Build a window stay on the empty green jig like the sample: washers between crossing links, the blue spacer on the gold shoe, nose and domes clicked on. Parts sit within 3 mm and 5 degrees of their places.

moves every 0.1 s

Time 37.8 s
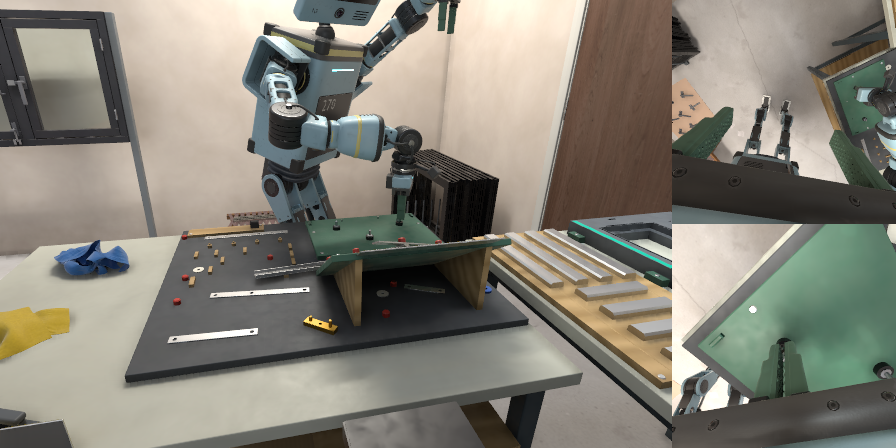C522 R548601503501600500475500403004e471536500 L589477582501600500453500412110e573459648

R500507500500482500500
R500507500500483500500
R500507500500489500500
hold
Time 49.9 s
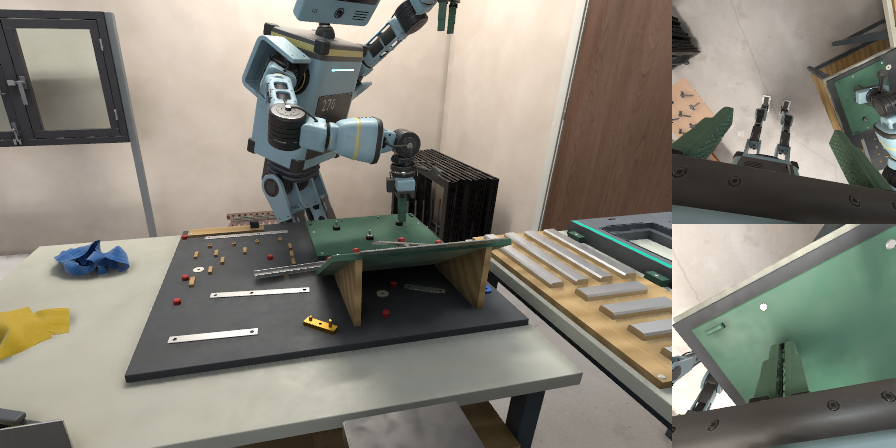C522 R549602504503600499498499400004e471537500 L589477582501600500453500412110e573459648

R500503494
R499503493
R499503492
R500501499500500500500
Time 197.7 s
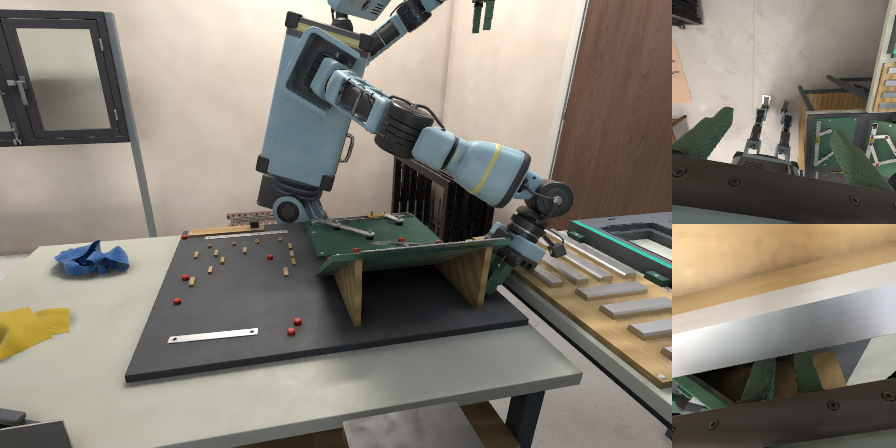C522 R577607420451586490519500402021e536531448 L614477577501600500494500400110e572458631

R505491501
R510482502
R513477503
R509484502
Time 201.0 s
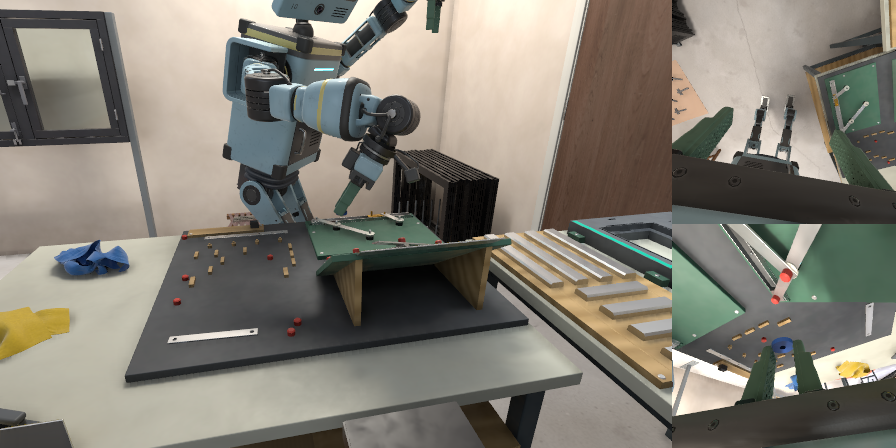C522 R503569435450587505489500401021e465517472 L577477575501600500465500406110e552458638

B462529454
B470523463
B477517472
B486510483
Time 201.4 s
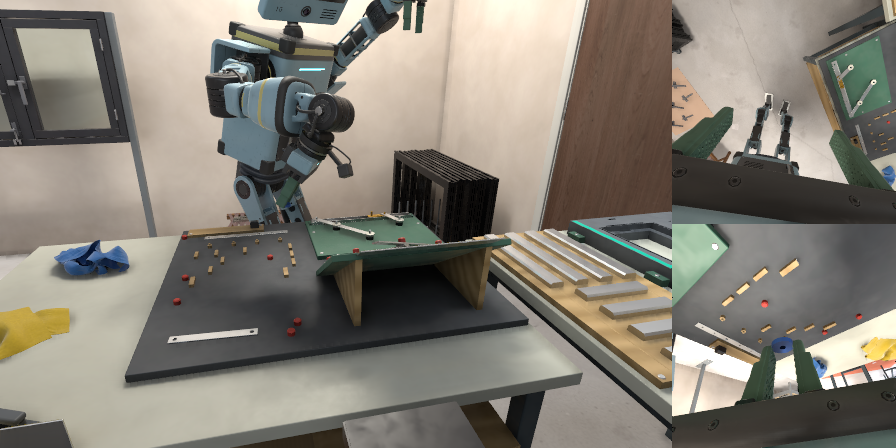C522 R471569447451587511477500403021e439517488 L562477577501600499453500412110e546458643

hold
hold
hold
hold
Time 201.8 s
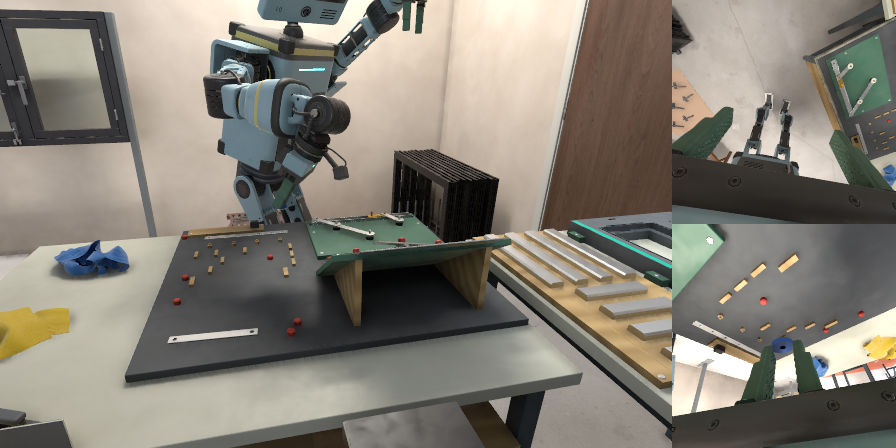C522 R471570447451586512477500403021e437517489 L562478576501600500453500412110e545458643

hold
hold
hold
hold
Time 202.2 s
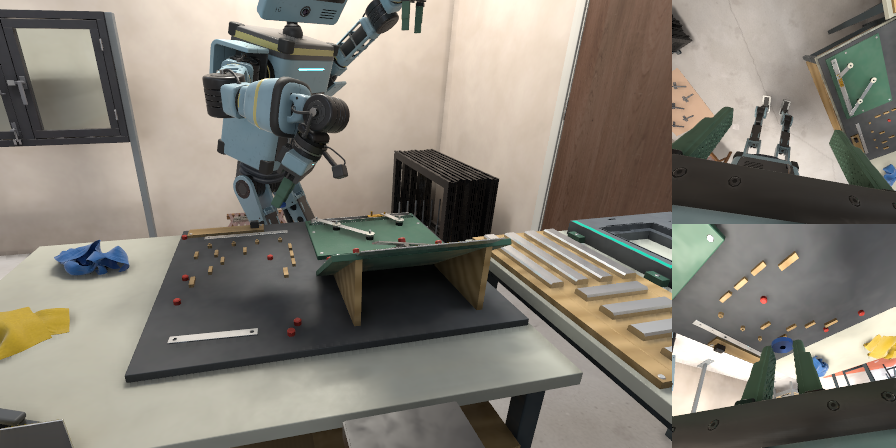C522 R470570447451587512477500403021e437517489 L562477577501600500453500412110e545458643

R509503509
R519505521
R530508534500501500500e510504502
R538510542500502500500e516503503
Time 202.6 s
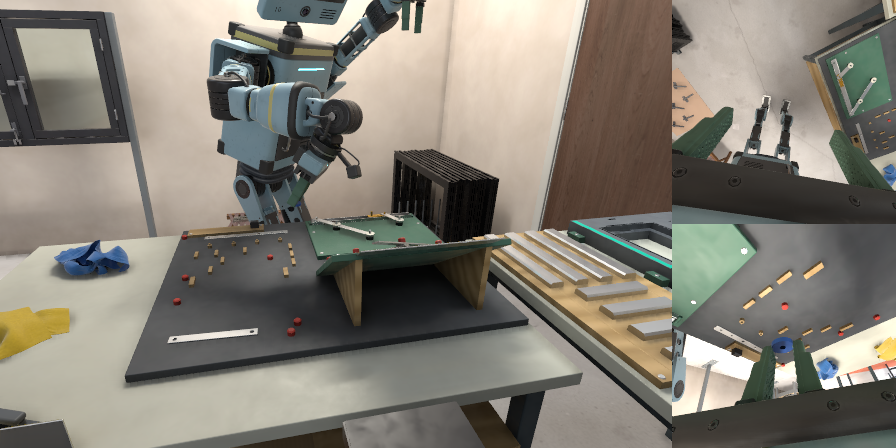C522 R480572458451587512476500403021e439518490 L561477577501600500453500412110e545458643

R542511546500502500500e522499503
R542512547501502500500e527493504
R542512547501502500500e530493506
R542511546500502500500e533495509
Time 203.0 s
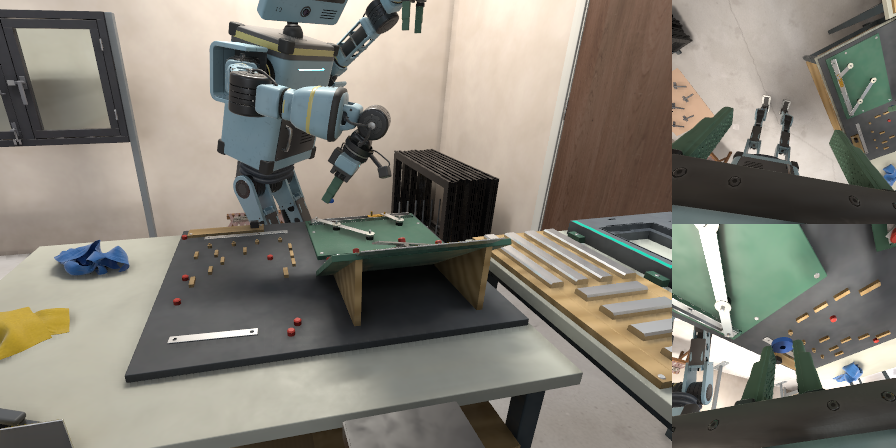C522 R496577475451586513473500404021e451516492 L562477577501600500453500412110e545458643

R541512546500503500500e534501512
R542511546e536505515
R542512546501502499500e537509518
R542513547500502500500
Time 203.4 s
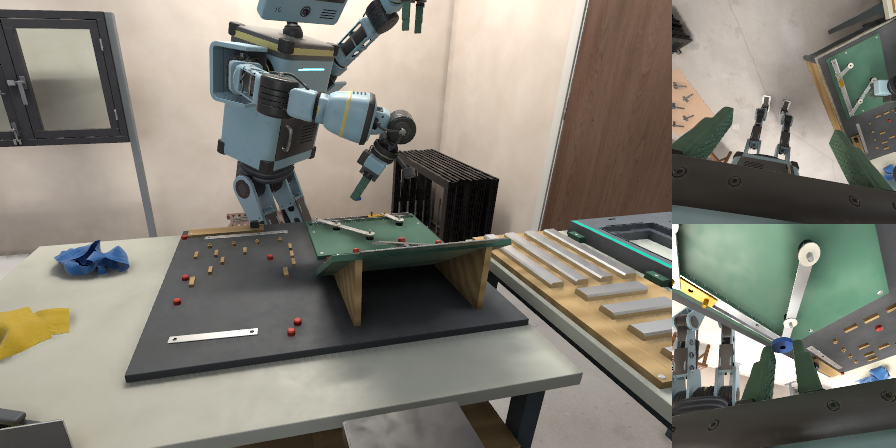C522 R517582498452586515470500405021e466518498 L562477577501600500453500412110e545458643

R540513546500502500500
R536516545
R521519532500501499500
R505520518500501499500
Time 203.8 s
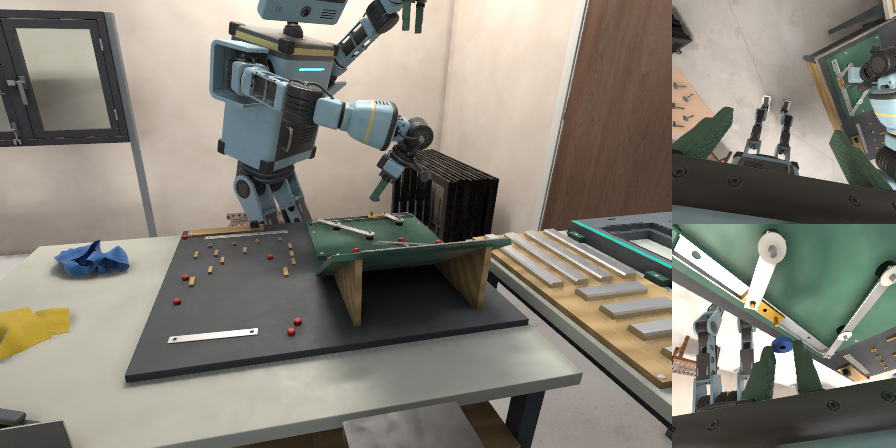C522 R529590514452586516468500405021e480524508 L562477577501600500453500412110e545458643

R497513506
hold
hold
hold
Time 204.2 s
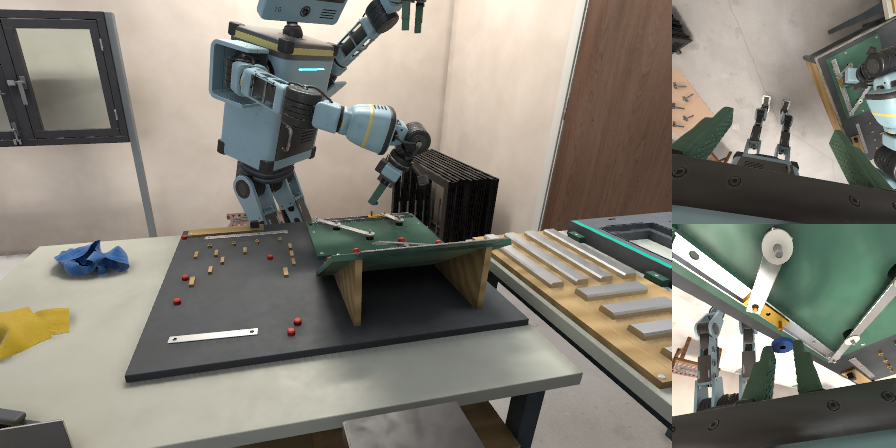C522 R529592515453586517468500405021e480526508 L562477577501600500453500412110e545458643

R497508501
R494514502
R495513502
R499508501e501500501
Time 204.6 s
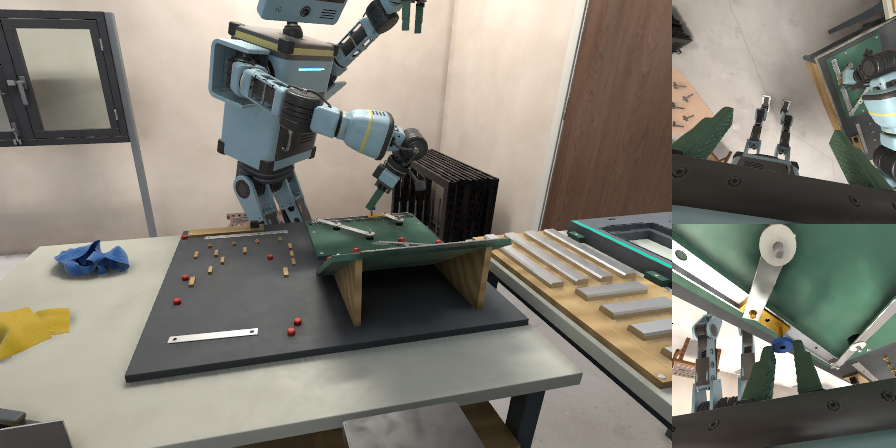C522 R527596516452586517468500405021e479528508 L562477577501600500453500412110e545458643

R501507500
R501506500
R500506500
R500505500
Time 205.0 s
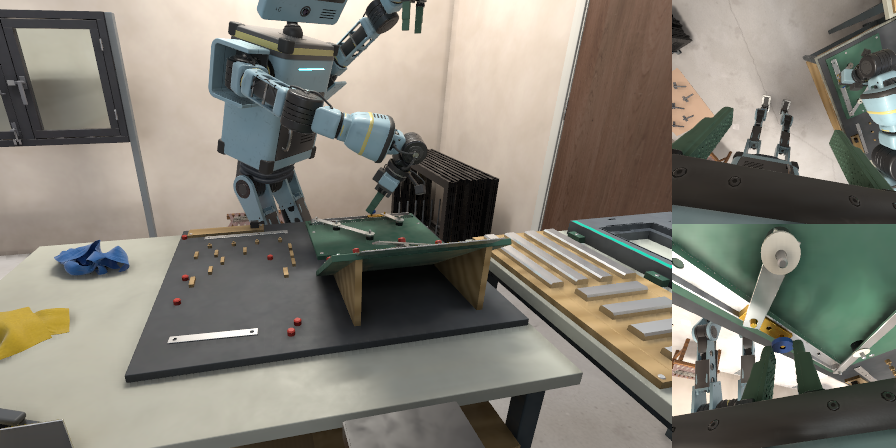C522 R527599516453586517468500405021e480528509 L562477577501600500453500412110e545458643

R500505500
R500505500
R500505500
R500505500
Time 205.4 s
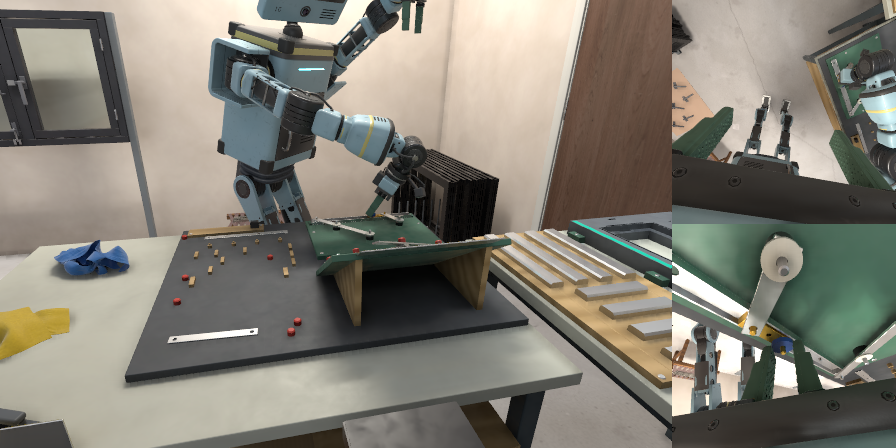C522 R527601516452586517468500405021e480530509 L562477577501600500453500412110e545458643

hold
hold
hold
R500502500500500500510
hold
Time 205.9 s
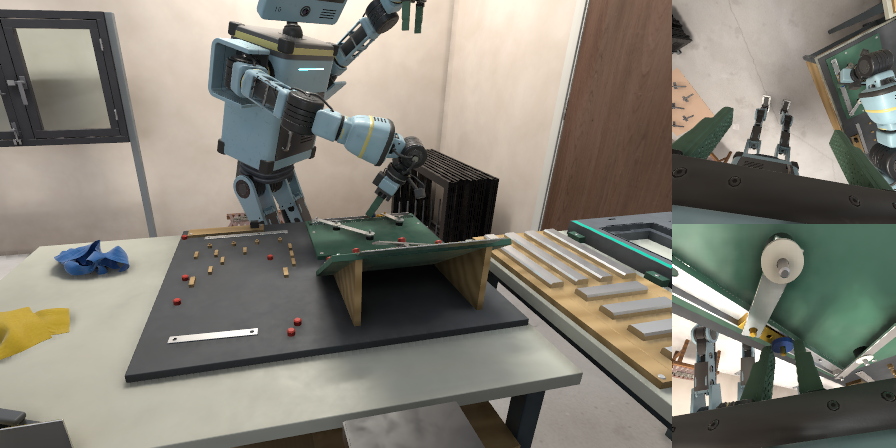C522 R527601516452586516468500405022e480530510 L562477577501600500453500412110e545458643

hold
hold
R501496499500501500500
R503491498
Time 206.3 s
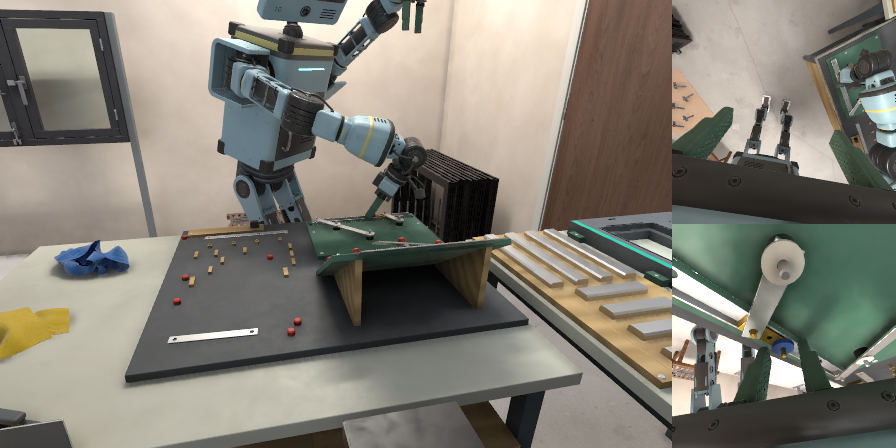C522 R527602516452586516468500405031e480530510 L562477577501600500453500412110e545458643

R496488496497504499500
R479487494494508497500
R464488492492512495506
R456492492491514494500
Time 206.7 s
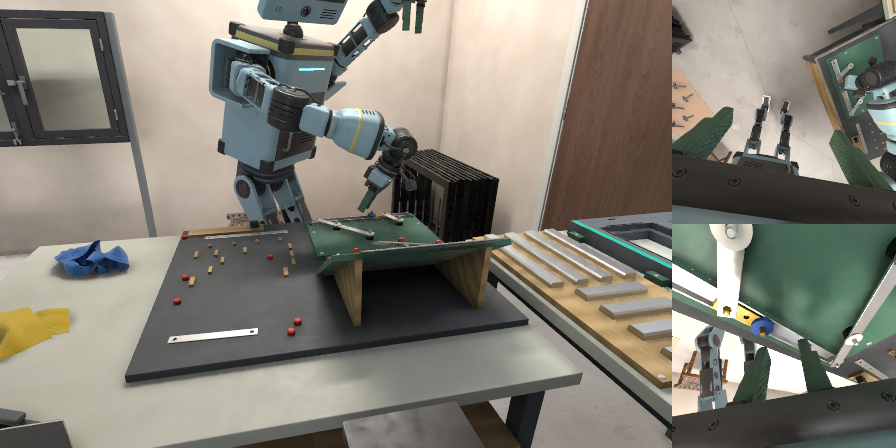C522 R520596513458590515457495410037e469526501 L562477577501600500453500412110e545458643

R452496493491515494500e443488472
R452498494492515495500
R452498493492516495500
R452498493493516494500 L500500500
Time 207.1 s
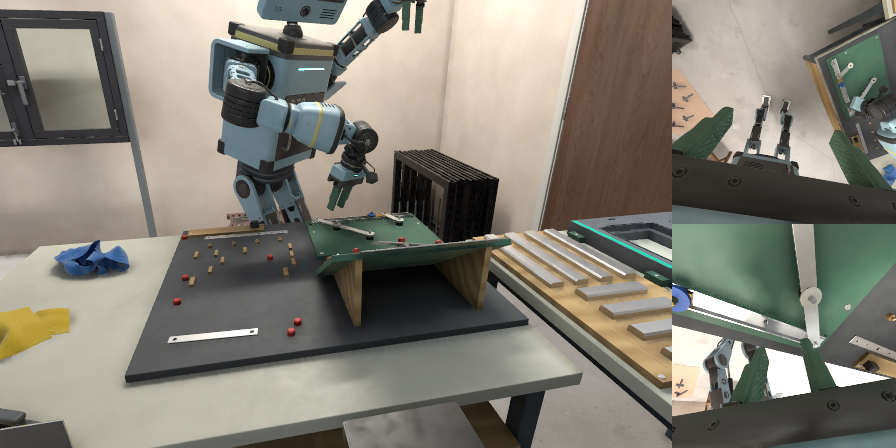C522 R499595510469594510437488423037e443521491 L562477577501600500453500412110e545458643

R451498493493516494500
R452498493494516494500
R452498493494516494500
R452498493494516493500
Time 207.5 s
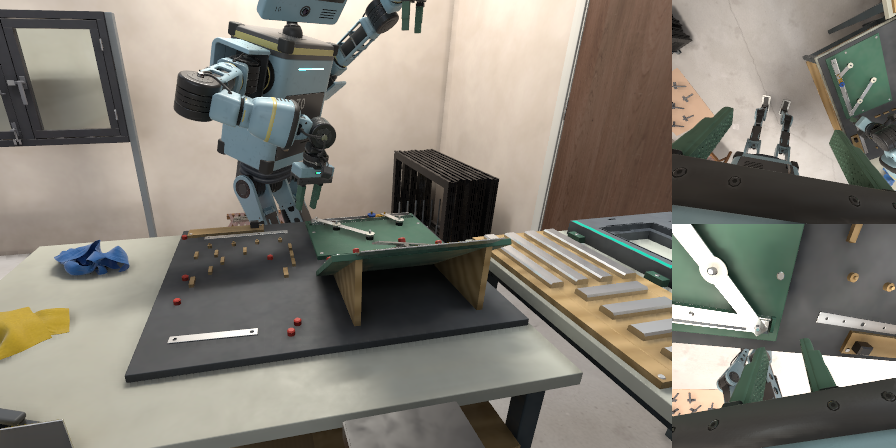C522 R478594507481598506419488442037e417517490 L562477577501600500453500412110e545458643

R452498493495516493500
R452497493496516493500
R452498493496516493500
R452501493496516493500e446480529
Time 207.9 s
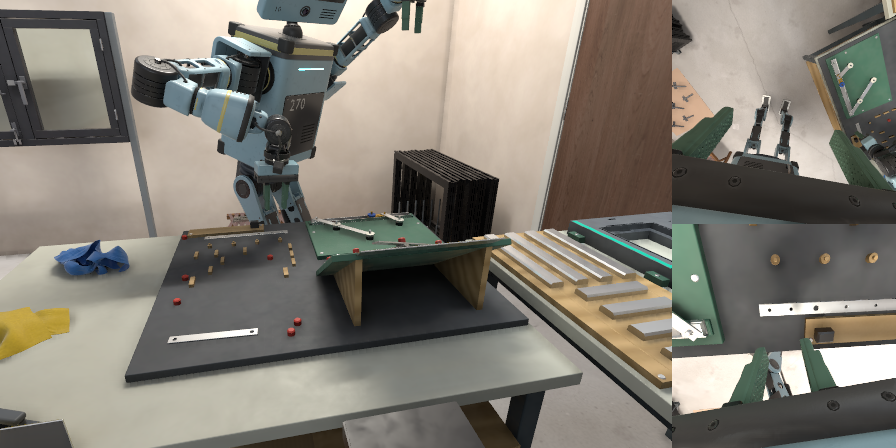C522 R457593504493600502407494464037e390508498 L561477577501600500453500412110e545458643

R459505494497515494500e455484528
R475512496498511495500
R488514498499506497500
R496509499
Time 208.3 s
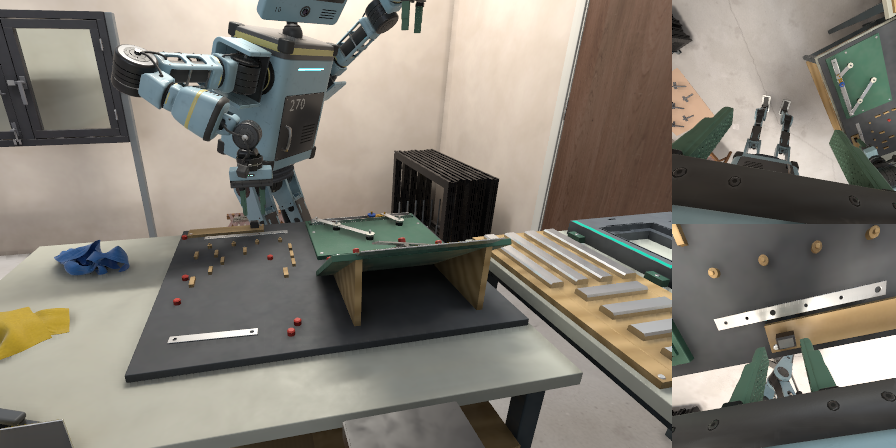C522 R445597502500600500402500480037e378504506 L561477577501600500453500412110e545458643

hold
hold
hold
hold
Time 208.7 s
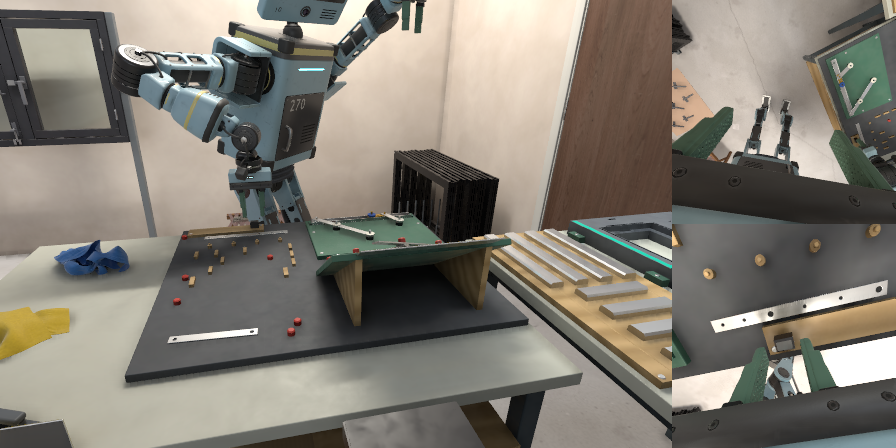C522 R444598502500600500402500480037e378504506 L561477577501600500453500412110e545458643

R501500500
R502500500
hold
hold
hold
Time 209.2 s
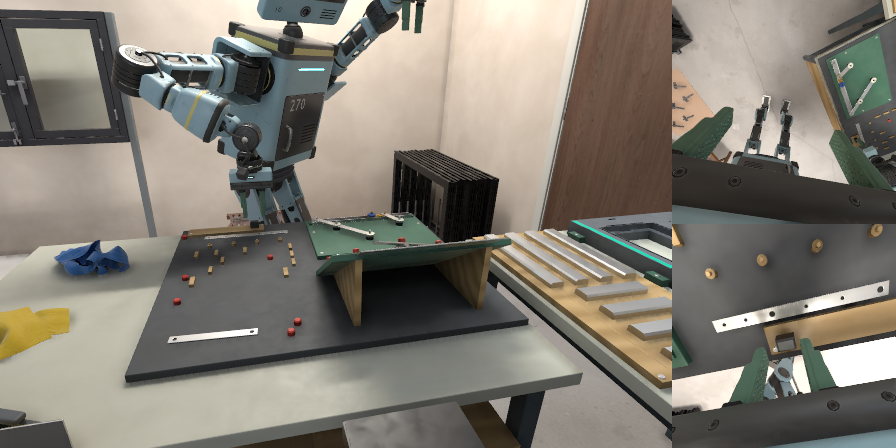C522 R445598502500600500402500480037e378504506 L562477577501600500453500412110e545458643

R499506501
R498511502
R498512501
R499510500
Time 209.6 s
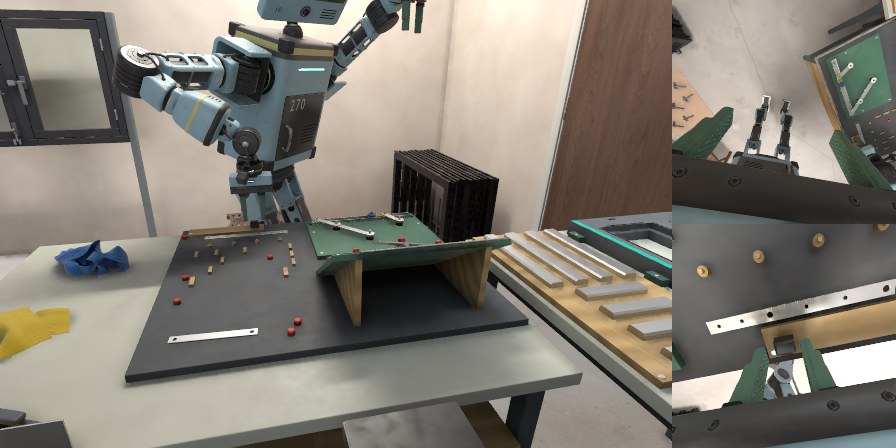C522 R445602503500600500402500480037e380504505 L562477577501600500453500412110e545458643

R499508500
R500505500
hold
R500501500
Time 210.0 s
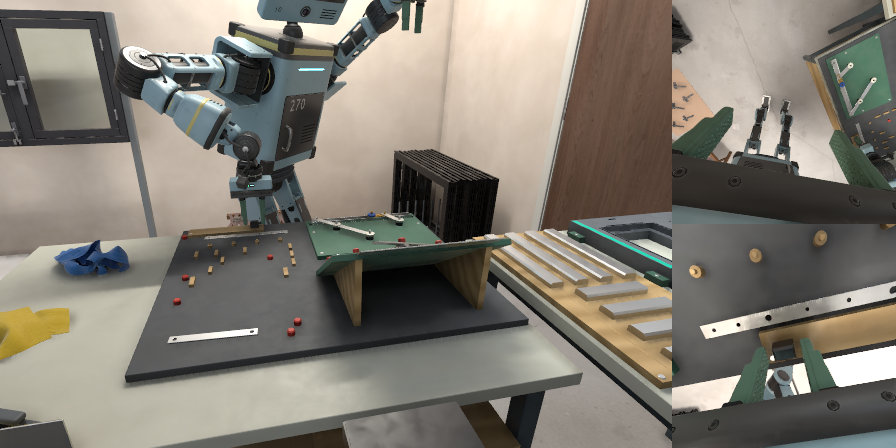C522 R444604503500600500402500480037e381505504 L562477577501600500453500412110e545458643

R500500500500501500463
R500500500
hold
hold
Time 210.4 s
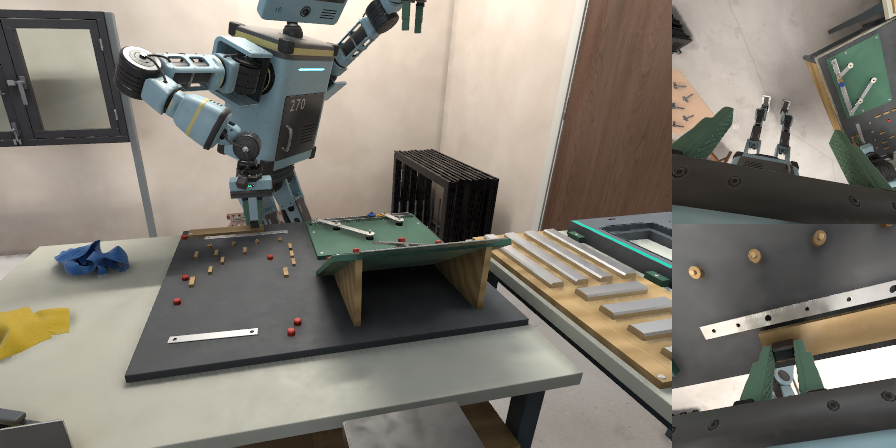C522 R444604503500600500402500481023e381505504 L562477577501600500453500412110e545458643

hold
hold
R500489500
R503477501
R515470503
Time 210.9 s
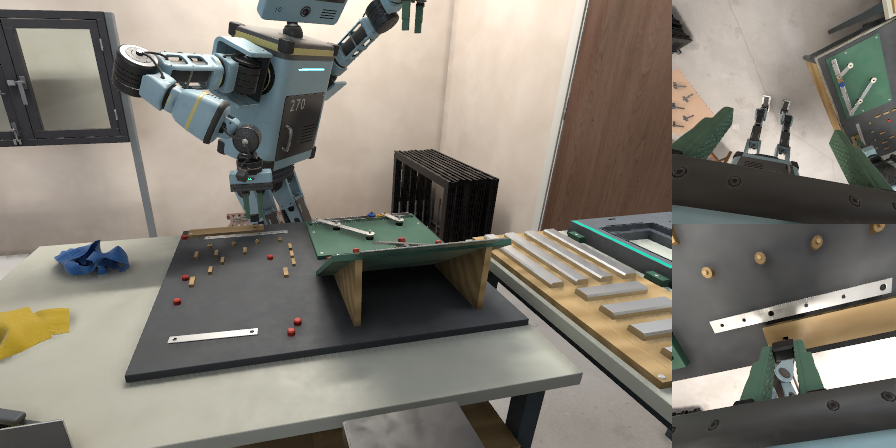C522 R445598503501600499402500481023e379504506 L561477577501600500453500412110e545458643

R529470504
R542480506
R550492507
R552499508
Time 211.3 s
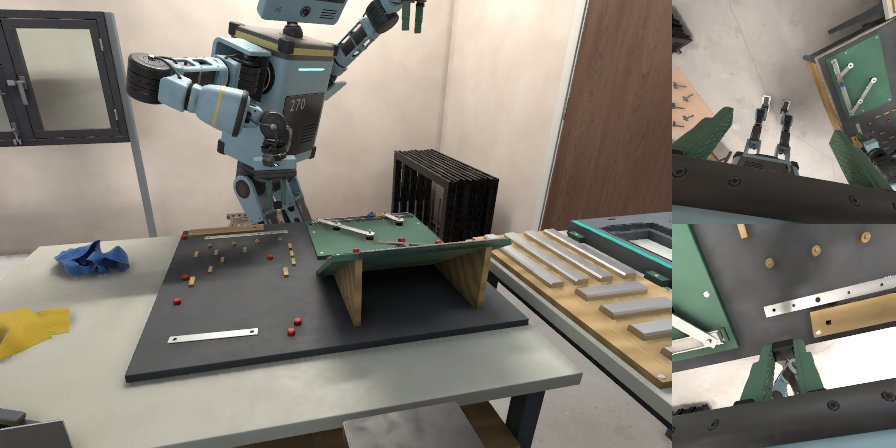C522 R464590506500600500402500481023e389508499 L562477577501600500453500412110e545458643

R552500508
R553499509
R553500509e555512486
R553500508
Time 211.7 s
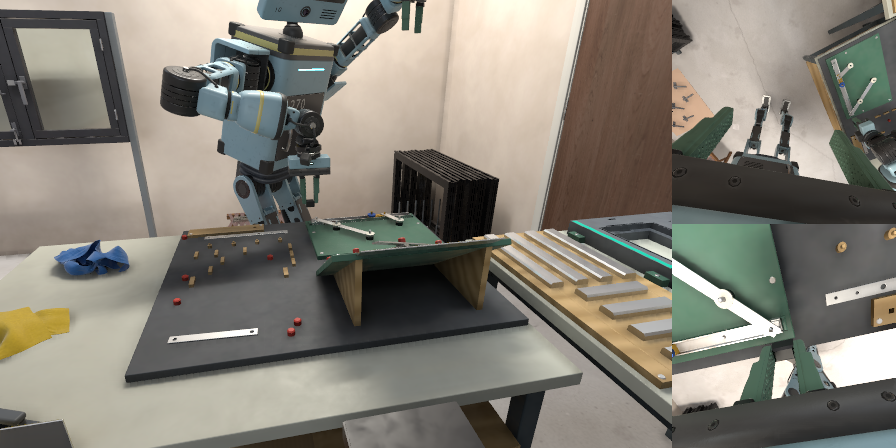C522 R487590509500600500402500481023e412515491 L562477577501600500453500412110e545458643

R553500508
R552500509
R552500508
R552500508
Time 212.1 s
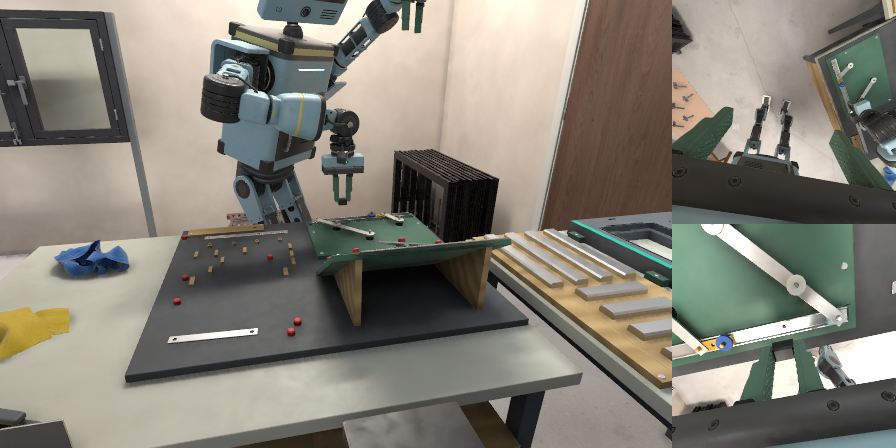C522 R510590513500600500402500481023e435519489 L561477577501600500453500412110e545458643

R552500508
R552500509e550503512
R552500509e550501515
R552500508
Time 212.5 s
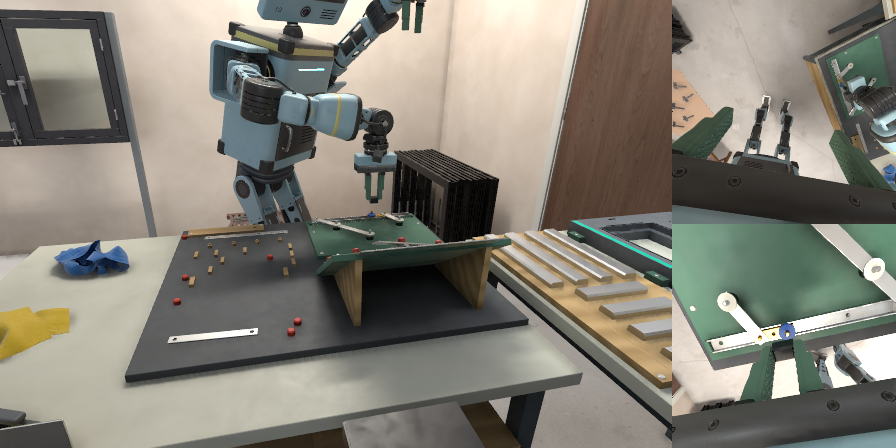C522 R530590516500600500402500481023e457521494 L562477577501600500453500412110e545458643

R552502508
R551505508
R547510508
R530516505
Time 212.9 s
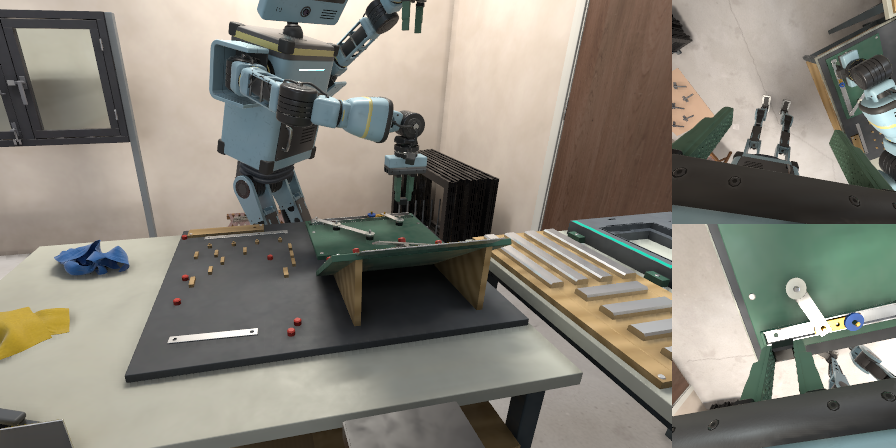C522 R554593520500600501402500481023e477524505 L562477577501600500453500412110e545458643

R512519502
R502514499
R499505499500499500500
hold
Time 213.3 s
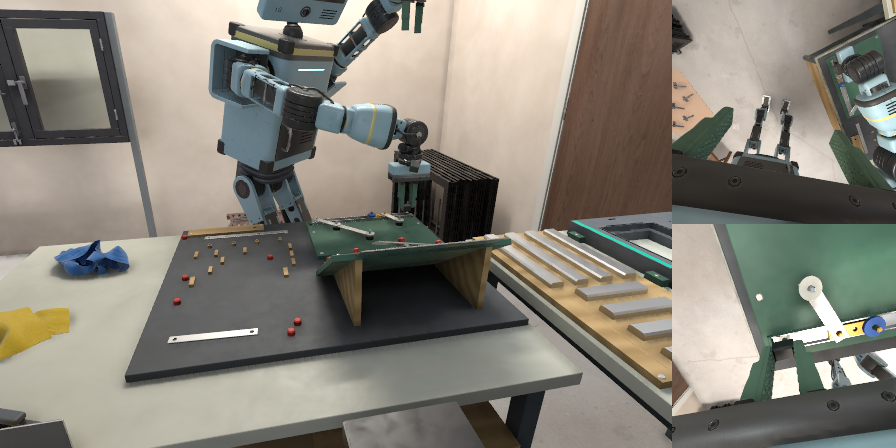C522 R555597520500600500402500481023e480527508 L561477577501600500453500412110e545458643

R500500500500500500500
R500501500
R499503500
R498505500
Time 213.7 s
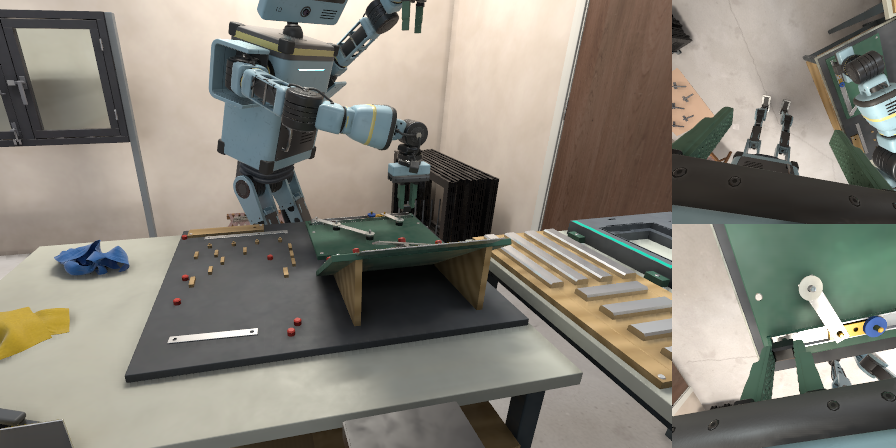C522 R555598520500600500402500481023e480527508 L562477577501600500453500412110e545458643

R499507500
R500507500
R500507500e501500501
R500506500
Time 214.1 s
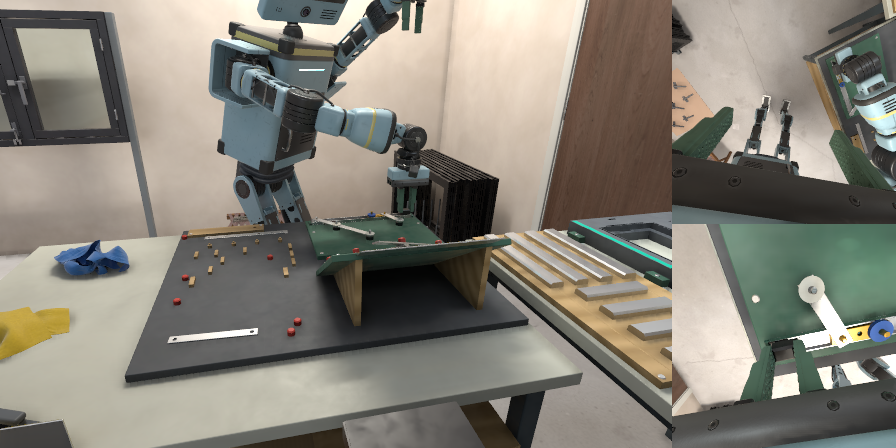C522 R555601520500600500402500481023e480528509 L562477577501600500453500412110e545458643

R500503500
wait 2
R500503500
R500506500
R500508500
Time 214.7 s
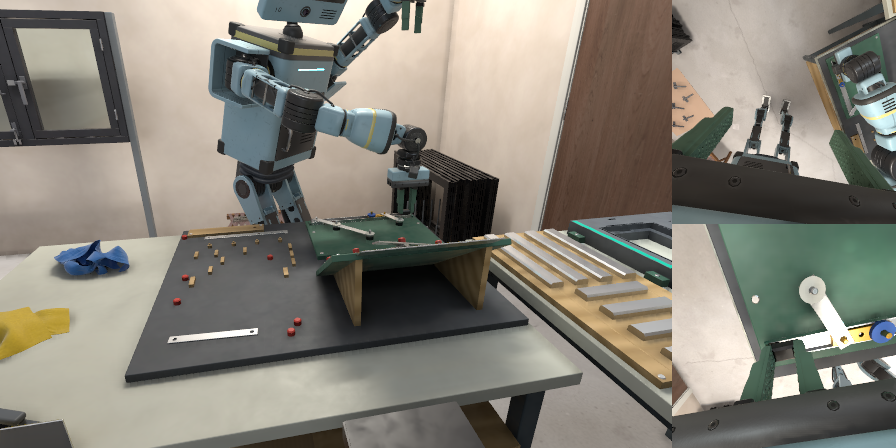C522 R555602520500600500402501481023e480528509 L561477577501600500453500412110e545458643

R499510500
R499512500
R499514500
R499515500
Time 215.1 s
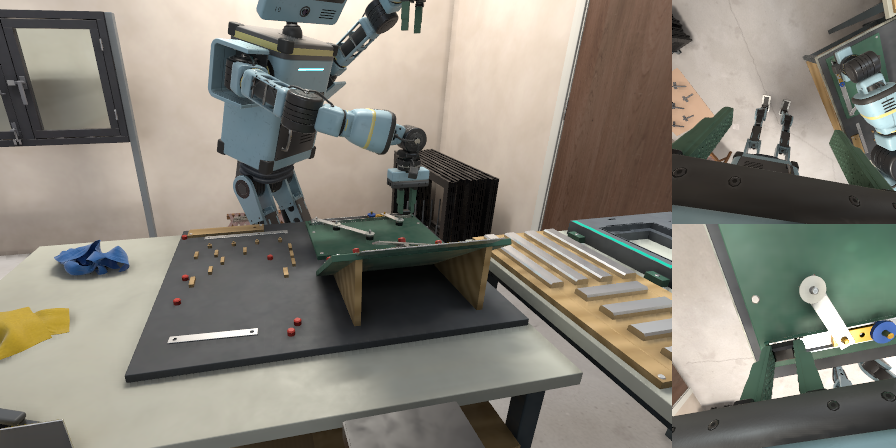C522 R555602520501600500402501481023e480529509 L561477577501600500453500412110e545458643

hold
hold
R499507500
R500502500500500500510
R500501500500500500508
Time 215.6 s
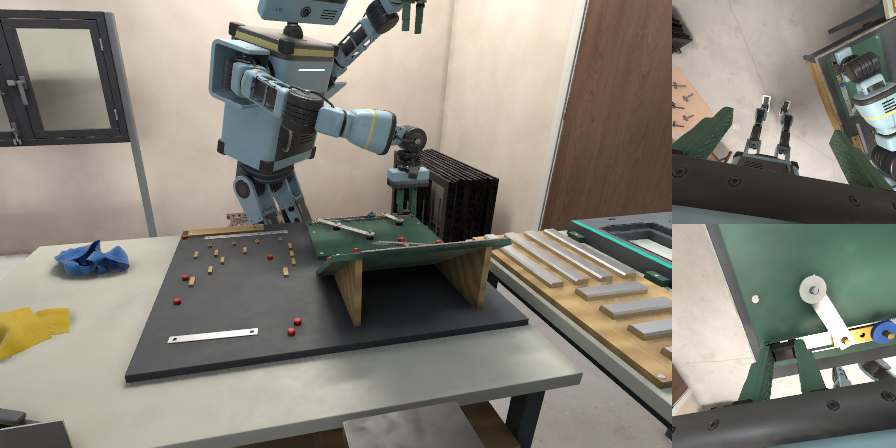C522 R555602520501600500402501481031e480529509 L562478577501600500453500412110e545459643

hold
hold
R500498500
R500494500
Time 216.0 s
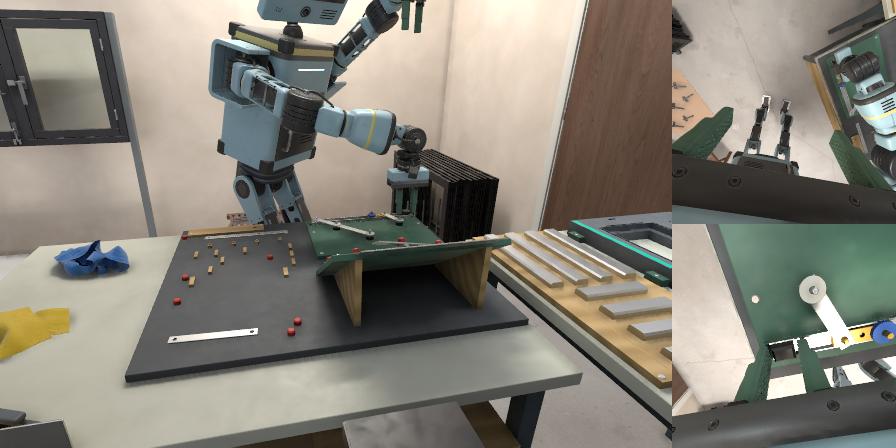C522 R555602520501600500402501481031e480529509 L561477577501600500453500412110e545458643

R496488499500501500500
R478486495500504500500
R459487490500507500495
R449492488500509500500e455490471
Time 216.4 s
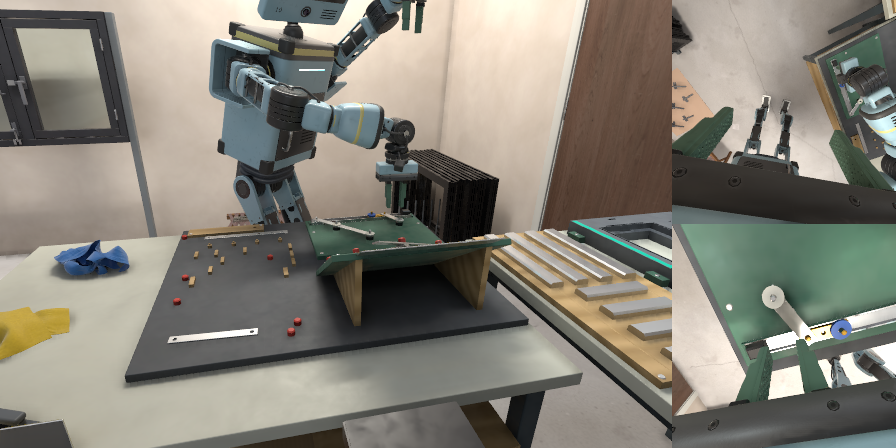C522 R543596517501600499401501488026e471526502 L562477577501600500453500412110e545458643

R446497488501509501500
R446500489501509501500
R446501489500509501500
R446500488500508500500
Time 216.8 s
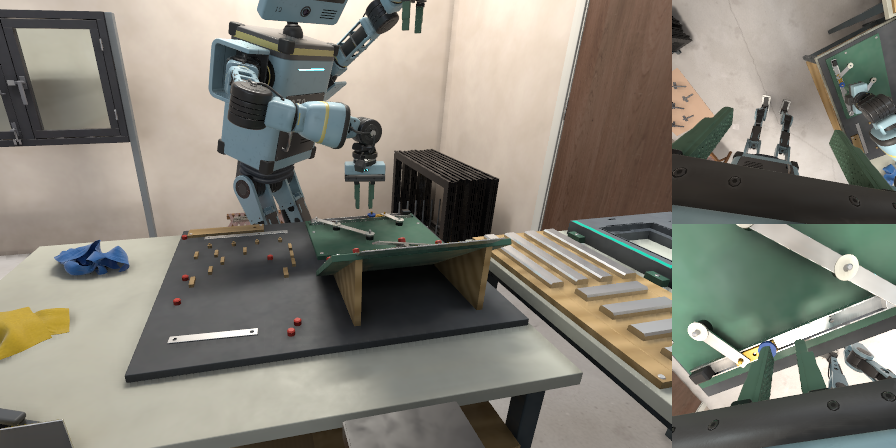C522 R523596513501600499400501500026e450523492 L562477577501600500453500412110e545458643

R445500488500508500500
R445501488500509501500
R446501488501509501500
R447501488501508501500
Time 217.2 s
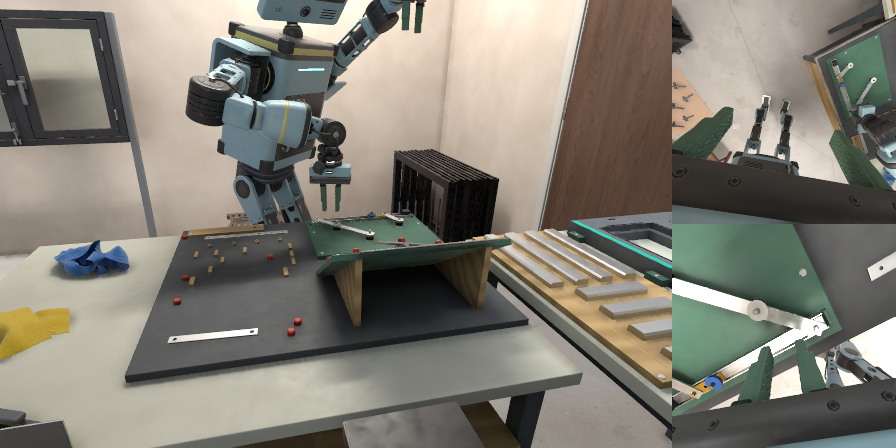C522 R496596507501600500401501514026e426520489 L562477577501600500453500412110e545458643

R447500488500508501500
R446500489500509500500
R446500489500509500500
R446500488500508501500
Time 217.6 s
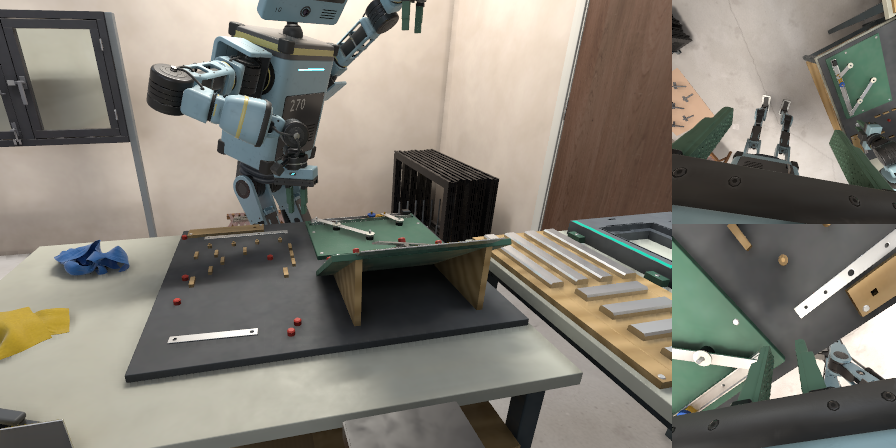C522 R473596502501600499404501527026e403514493 L561477577501600500453500412110e545458643

R446500488500508501500
R446500488500509500500
R446500488500509500500e457481525
R446500488500509500500e459483528
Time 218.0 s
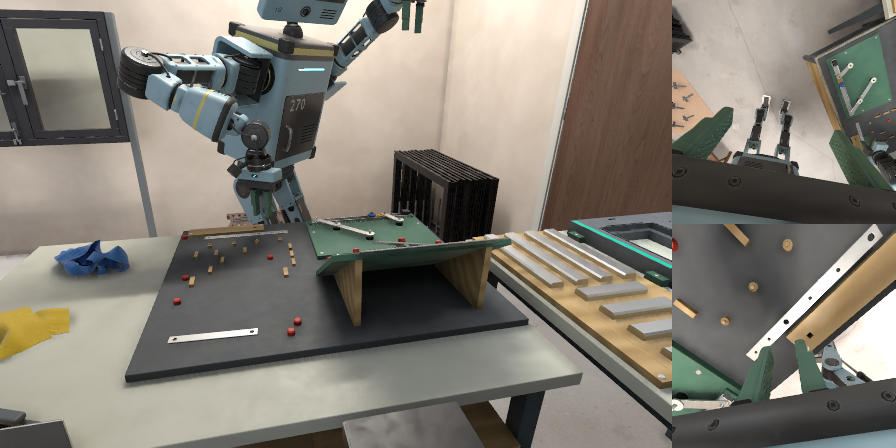C522 R449596497501600499408501539026e383505502 L562477577501600500453500412110e545458643

R447500489500508500500e464483529
R446501489500508501500e468481529
R446501488501509501500e472481529
R447500488500509500500e475483530
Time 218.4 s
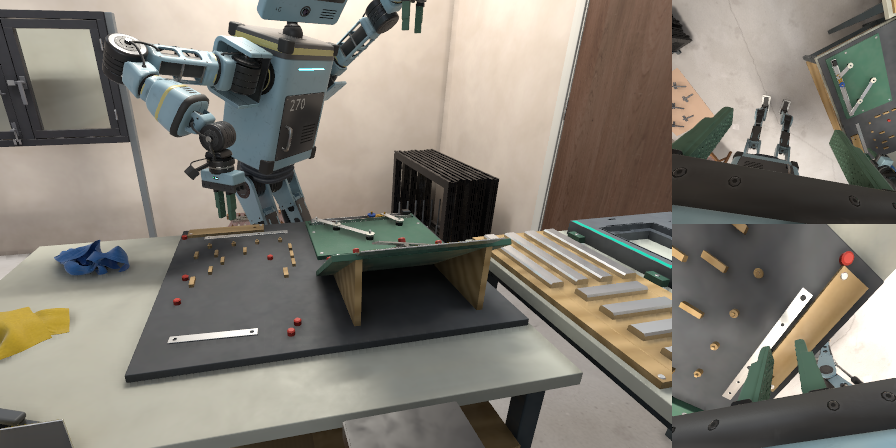C522 R426596492500600500414500551026e369497515 L562477577501600500453500412110e545458643

R446500488500508500500e478485529
R446500488500508500500e482487527
R449503489500508500500e486490522
R462508492500507501500e493497512
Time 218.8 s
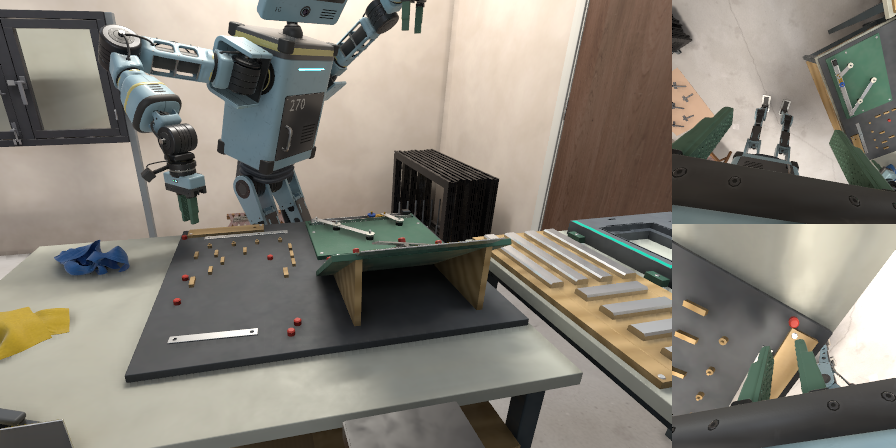C522 R403597488500600500420501561026e361491527 L561477577501600500453500412110e545458643

R478511495500504501500
R491509498500502500500
R498503499
hold
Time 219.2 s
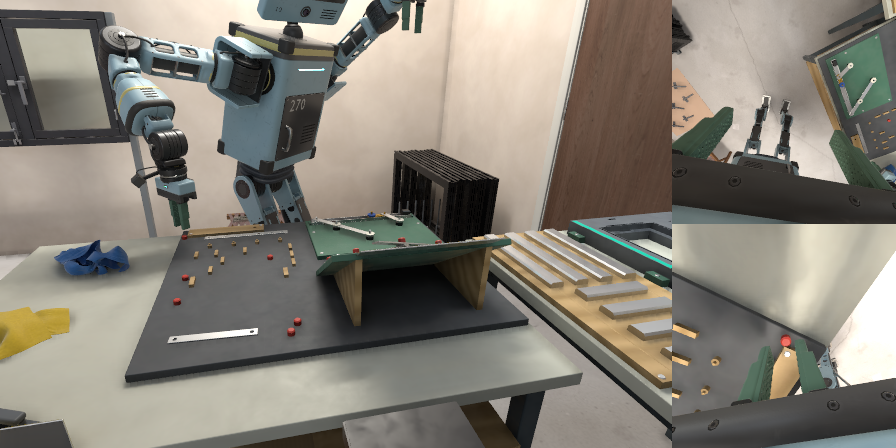C522 R399600487501600500422501563026e360492528 L562477577501600500453500412110e545458643

hold
R500507501
R500515501
R500517500
